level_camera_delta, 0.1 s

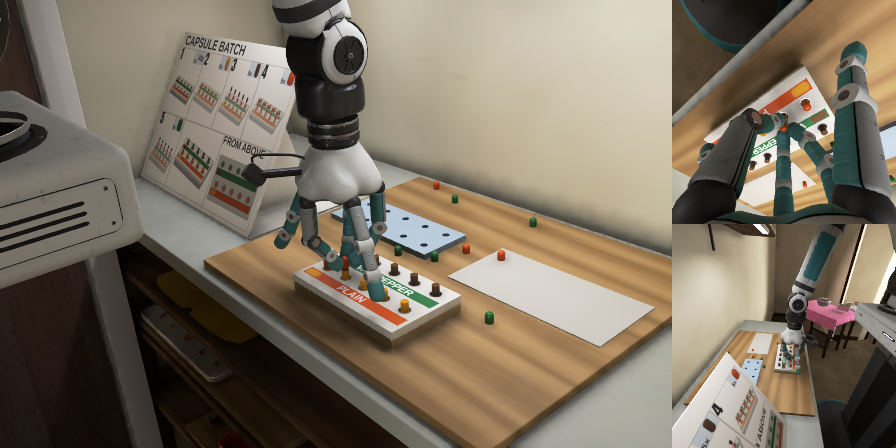R -21 386 745, 0 100 0, 79 0 62, 8, tips 0 -12 146, 95 -31 143, 7 9 146, -8 9 146, -99 -32 140. Base. Camera 451, -3 41 91, 100 8 0

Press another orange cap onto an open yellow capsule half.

R500508499500500500492t500508495i505498496m497495497r503495497l500500500 B500500500
